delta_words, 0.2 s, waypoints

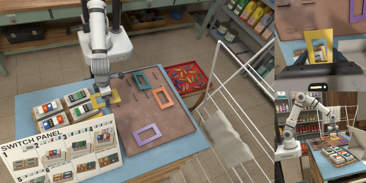R -84 781 509, 4 100 -2, 38 -3 -93, 85. Base. Camera 1779, 8 81 58, 99 -10 0

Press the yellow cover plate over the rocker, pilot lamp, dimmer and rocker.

R left 58 down 3 near 4 tipnear 1 ccw 1 close 9 B500500500
